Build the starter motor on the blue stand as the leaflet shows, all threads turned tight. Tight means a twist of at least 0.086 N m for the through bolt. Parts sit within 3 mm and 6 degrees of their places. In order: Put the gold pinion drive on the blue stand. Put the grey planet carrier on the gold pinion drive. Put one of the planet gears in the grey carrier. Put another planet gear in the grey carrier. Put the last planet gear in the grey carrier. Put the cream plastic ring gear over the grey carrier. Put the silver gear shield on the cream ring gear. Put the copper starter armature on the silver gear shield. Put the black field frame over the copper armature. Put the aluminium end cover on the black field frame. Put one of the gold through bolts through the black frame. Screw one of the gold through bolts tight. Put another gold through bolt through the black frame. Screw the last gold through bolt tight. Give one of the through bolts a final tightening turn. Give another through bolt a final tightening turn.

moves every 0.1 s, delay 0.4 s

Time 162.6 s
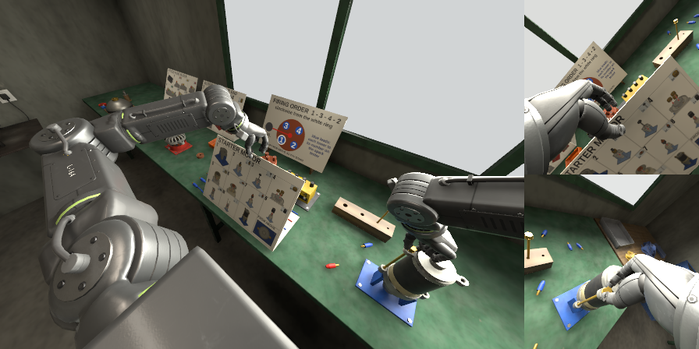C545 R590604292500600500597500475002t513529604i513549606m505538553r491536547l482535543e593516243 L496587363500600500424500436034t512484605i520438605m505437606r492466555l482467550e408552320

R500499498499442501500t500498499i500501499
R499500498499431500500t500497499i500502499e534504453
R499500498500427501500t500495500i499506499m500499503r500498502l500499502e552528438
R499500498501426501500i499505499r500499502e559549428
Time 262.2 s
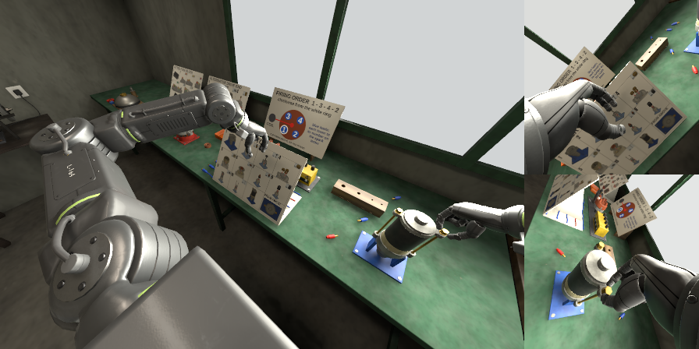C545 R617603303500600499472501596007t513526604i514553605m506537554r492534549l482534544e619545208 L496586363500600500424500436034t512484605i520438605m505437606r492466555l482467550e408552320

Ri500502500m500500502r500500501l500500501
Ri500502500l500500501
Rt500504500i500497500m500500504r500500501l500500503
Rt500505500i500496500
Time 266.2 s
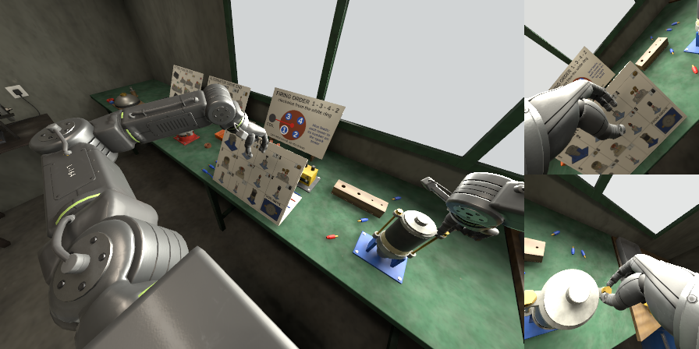C545 R617604303500600499595501530006t513527604i513553606m506538552r491535547l482535543e606523232 L496586363500600500424500436034t512484605i520438605m505437606r492466555l482467550e409552320

R501498499502437501500r500499505l501498504
R502498500502438501500i500500499m500499504e508538489
R502498500503444501500i499499499e507546499
R501499499503461501500i499500500m500500502r500500502l500500501
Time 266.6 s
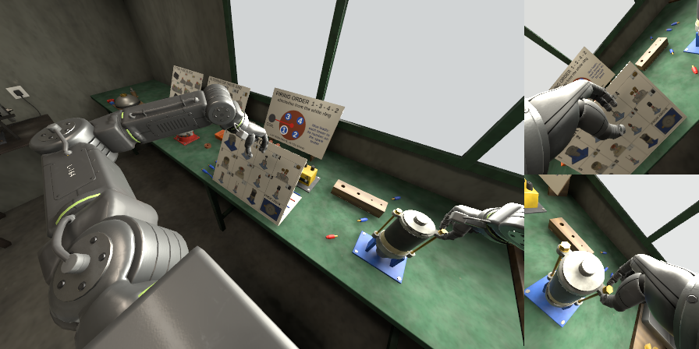C545 R616604302500600497545503589009t513525604i514555606m506538553r491535548l481535543e616534213 L496586363500600500424500436034t512484605i520438605m505437606r492466555l482467550e408552321

R501499498502479501500t500499500l500500501
Rm499499503r500500502l500500501
R499499499l500500501
Rm500500502r500500502l500500501
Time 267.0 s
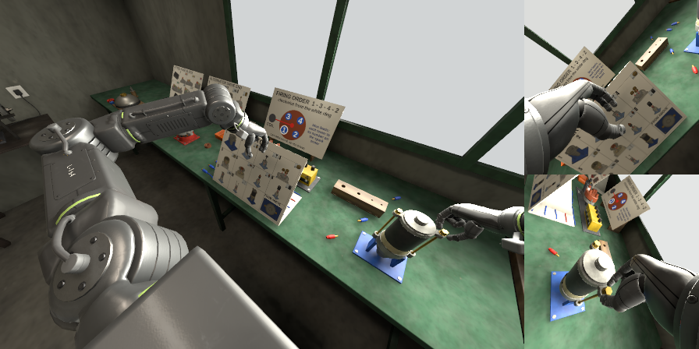C545 R617604303501600498480502598009t513524604i513554605m506537558r491534552l482533547e619543208 L496586363500600500424500436034t512484605i520438605m505437606r492466555l482467550e408552320

R499500499500500501500m500501501l500500501
Rm500501501l500500501
Rt500503500i500496500l501500502
Rt500504500i501495500
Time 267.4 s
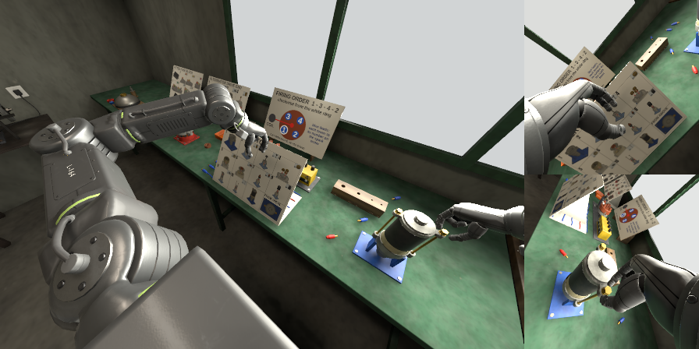C545 R617603302501600500469500595009t513524604i513555605m505536561r491534554l482533548e620548208 L496586363500600500424500436034t512484605i520438605m505437606r492466555l482467550e408552320

R499499499500501500500i501495500
R499499499500503500500t500503500
R500499499500505500500t500503501i500500499
R500500498500508500500t500499500i500497499
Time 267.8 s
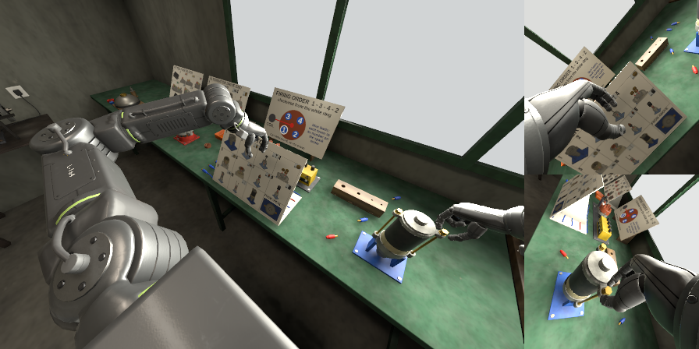C545 R617604302500600500469500595008t513525604i513553605m505537562r491534555l482533550e619548208 L496586363500600500424500436034t512484605i520438605m505437606r492466555l482467550e408552320

R500500498500515499500t501505499i501492498m500500499r500500499l500500499
R500499499500531499500t501510496i502487496m500500497r500500497l500500498
R499499498500548500500t501512496i502485495e498481499
R499499498500561500500m500500497l501500498e498487504
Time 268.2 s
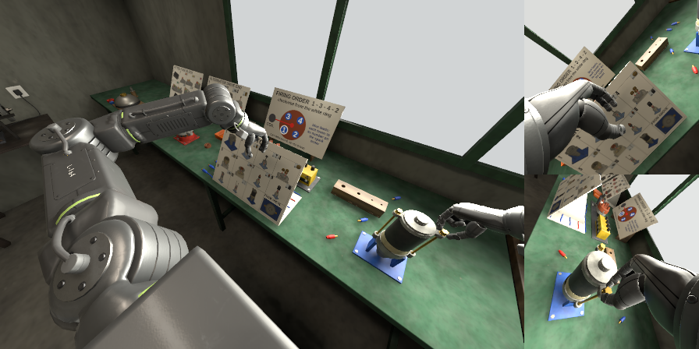C545 R617604303500600499471500596004t513527605i513551606m505537562r491534555l482533550e619548208 L496586363500600500424500436034t512484605i520438605m505437606r492466555l482467550e408552320

R500499498501568500500t501511496m500500497r500500498l501500498
R501499499502571499500i503484495r500500498e494492529
R501498499502573498500m500500497r500500498l500500498e490488541
R500499499501573498500e481474555
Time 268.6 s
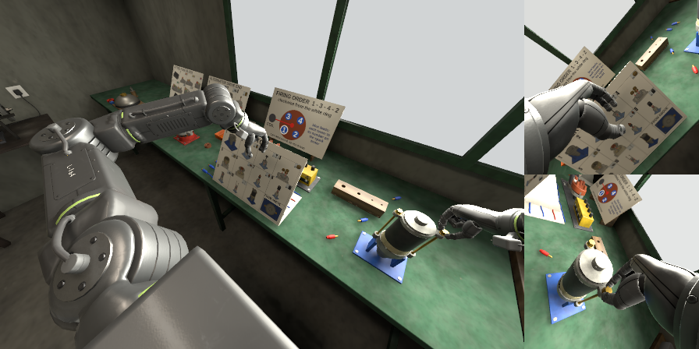C545 R617604302500600498508502600002t512529604i513550605m505537559r491534553l482533548e619544206 L496586363500600500424500436034t512484605i520438605m505437606r492466555l482467550e408552320

R499499498500573498500m500500498r500500498l500500498e470463565
R499499498499573498500t502511497i501485494m500500498r500500498e458456571
R500498497499570498500e453462568
R499498497499551498500t503511497m500501498r500501498l500501498
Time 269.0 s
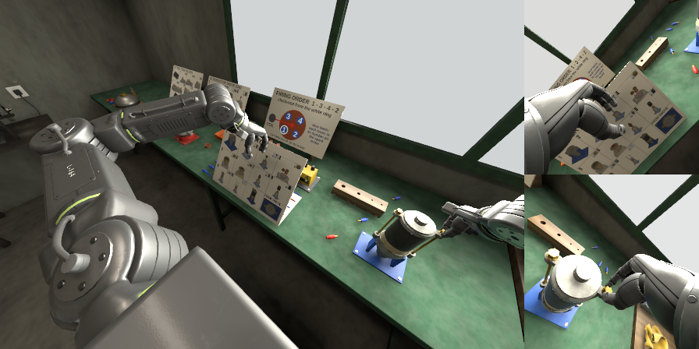C545 R617604303498600500575502566002t512529604i514550606m505537556r491534551l482533546e618541213 L496586363500600500424500436034t512484605i520438605m505437606r492466555l482467550e408552320

R499497497499529499500
hold
hold
R498499498500501500500
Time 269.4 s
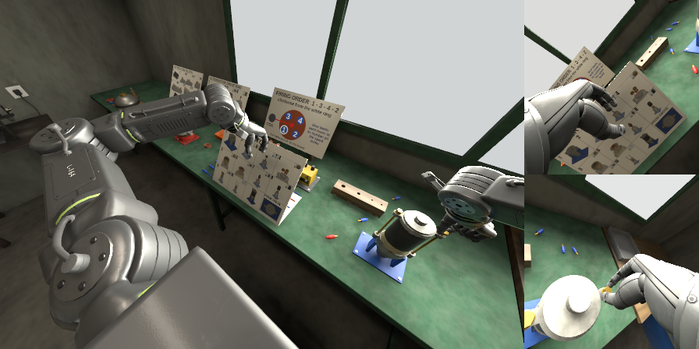C545 R617604302499600501600501493002t513528604i513549606m505537554r492534549l482533545e607529233 L496586363500600500424500436034t512484605i520438605m505437606r492466555l482467550e408552320

Rt499512496r500501499l500501500
hold
hold
R499499498500496501500t500506498i501493497e497495501
